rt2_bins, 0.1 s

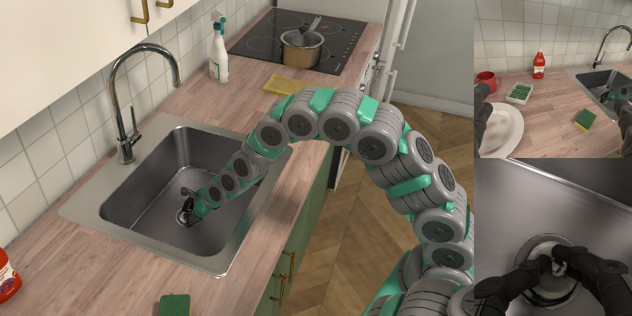R 745 -33 768, 62 10 -78, 50 -81 30, 6, tips 0 -10 144, 12 7 145, -12 20 147. L 220 508 1252, 94 -16 -29, -14 -99 9, 126, tips 0 75 145, 12 -74 147, -12 -74 147. Camera 30 541 1754, 51 -57 -64, -75 -66 0

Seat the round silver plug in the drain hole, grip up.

0 128 128 129 128 128 128 241 128 126 128 128 129 129 128 130 128 128 128 128 128 128 128 0 128 128 128 128 128 128 128 128 128
